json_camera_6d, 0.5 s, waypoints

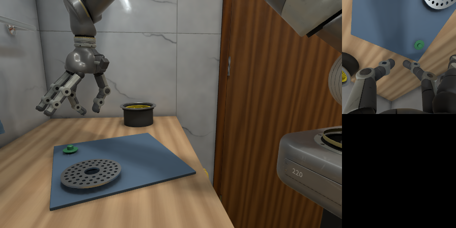R -254 -22 678, -4 96 27, -67 17 -72, 20, tips 0 -23 176, 30 125 157, 0 21 178, -30 125 157. Base. Camera 262, 0 -97 -23
{"arm": {"position": [-0.254, -0.022, 0.678], "rotation": [0.738, 0.213, -0.640, -0.673, 0.174, -0.719], "gripper": 0.020, "thumb": [0.000, -0.023, 0.176], "index": [0.030, 0.125, 0.157], "middle": [0.000, 0.021, 0.178], "ring": [-0.030, 0.125, 0.157]}, "base": [0.000, 0.000, 0.000]}

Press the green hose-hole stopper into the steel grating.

{"arm": {"position": [-0.287, 0.043, 0.615], "rotation": [0.782, 0.198, -0.591, -0.621, 0.179, -0.763], "gripper": 0.020, "thumb": [0.000, -0.023, 0.176], "index": [0.030, 0.125, 0.157], "middle": [0.000, 0.021, 0.178], "ring": [-0.030, 0.125, 0.157]}, "base": [0.000, 0.000, 0.000]}
